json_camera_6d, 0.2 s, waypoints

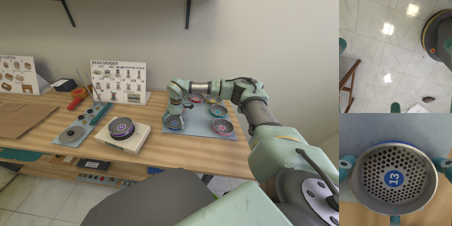R 32 53 694, 0 73 68, -45 60 -66, 113, tips 0 -68 148, 55 31 147, -55 31 147. L -577 277 183, -1 74 68, 75 -44 49, 142, tips 0 82 147, 71 -41 147, -71 -41 147. Base. Head -23 43. Camera 543, 0 -73 -68
{"right": {"position": [0.032, 0.053, 0.694], "rotation": [0.891, 0.310, -0.331, -0.454, 0.603, -0.656], "gripper": 0.113, "thumb": [0.000, -0.068, 0.148], "index": [0.055, 0.031, 0.147], "middle": [-0.055, 0.031, 0.147]}, "left": {"position": [-0.577, 0.277, 0.183], "rotation": [-0.656, -0.513, 0.554, 0.755, -0.440, 0.486], "gripper": 0.142, "thumb": [0.000, 0.082, 0.147], "index": [0.071, -0.041, 0.147], "middle": [-0.071, -0.041, 0.147]}, "base": [0.000, 0.000, 0.000], "head": [-0.409, 0.743]}

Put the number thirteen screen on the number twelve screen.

{"right": {"position": [0.032, 0.048, 0.690], "rotation": [0.891, 0.310, -0.331, -0.454, 0.603, -0.656], "gripper": 0.098, "thumb": [0.000, -0.057, 0.149], "index": [0.037, 0.021, 0.147], "middle": [-0.037, 0.021, 0.148]}, "left": {"position": [-0.577, 0.277, 0.183], "rotation": [-0.656, -0.513, 0.554, 0.755, -0.440, 0.486], "gripper": 0.142, "thumb": [0.000, 0.082, 0.147], "index": [0.071, -0.041, 0.147], "middle": [-0.071, -0.041, 0.147]}, "base": [0.000, 0.000, 0.000], "head": [-0.409, 0.743]}
